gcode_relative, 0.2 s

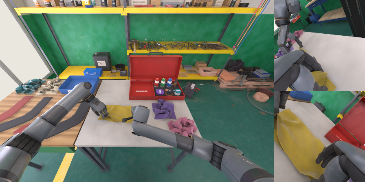R 528 12 855, 0 0 -100, 99 17 0, 39, tips 17 19 124, 26 75 125, 6 75 125, -13 40 67. L 547 250 857, 1 0 -100, 37 93 0, 28, tips 17 -24 123, 26 -69 124, 6 -69 124, -13 -40 66. Base. Head 0 42. Camera 135 0 1461, 74 0 -67, 0 -100 0

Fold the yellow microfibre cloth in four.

T1 G91 G1 X-14.1 Y0.7 Z14.9 A0.0 B0.0 C0.5 S50.4
T2 G91 G1 X-12.3 Y2.3 Z13.7 A0.0 B0.0 C0.0 S28.0
